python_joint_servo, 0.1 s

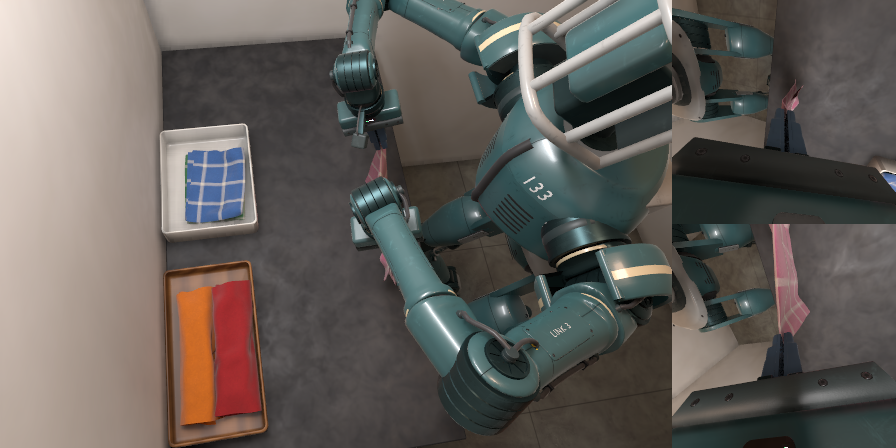R joints 78 53 -69 128 111 -104 -7, 285 -177 199, -32 6 -95, 95 -6 -32, 3. L joints 121 21 -115 115 -49 70 162, 300 47 198, -30 -1 -95, 95 -8 -30, 2. Torso joints 324. Camera 511 372 1063, -12 -40 -91, -99 15 6
right.servo_j([1.369, 0.921, -1.204, 2.228, 1.936, -1.820, -0.127])
right.gripper.move(0.003)
left.servo_j([2.109, 0.374, -2.012, 2.005, -0.860, 1.226, 2.820])
left.gripper.move(0.002)
torso.move(0.324)

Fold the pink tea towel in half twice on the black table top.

left.gripper.move(0.000)
